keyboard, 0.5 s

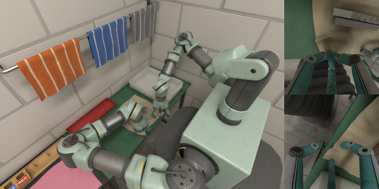R 93 789 585, 3 100 -2, -78 4 62, 56, tips 0 -36 147, 31 18 146, -31 18 146. L -13 772 472, 19 97 17, -1 -17 99, 0, tips 0 8 143, 6 -3 143, -4 -2 143. Base. Camera 1625, -2 72 70, 100 3 0

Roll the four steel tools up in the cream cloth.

R> a3 f1 x14 thumb 0 3 0 index -3 -1 0 middle 4 -2 0 L> z33
